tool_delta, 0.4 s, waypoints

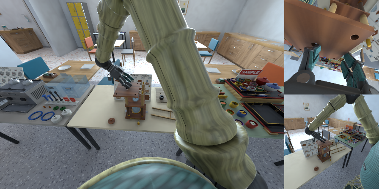R -94 399 596, 71 71 -4, 6 0 100, 69. Base. Head -27 41. Camera 771, 0 66 76, 100 0 0

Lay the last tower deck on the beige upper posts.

R507500504500501500490 B500500501
